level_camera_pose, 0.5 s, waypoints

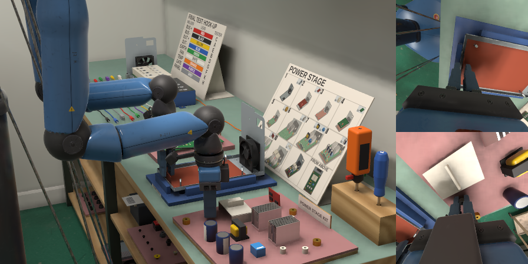R 10 673 1353, 0 100 0, 2 0 -100, 11. L -101 646 1543, 0 100 0, 93 0 36, 12. Base. Camera 704, -1 33 94, 100 3 0
R502668588500600500502500400011 L475662636500600500593500536012 B500500500

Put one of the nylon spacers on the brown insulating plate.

R497656599500600500458500409007 L472657654500600500593500537024
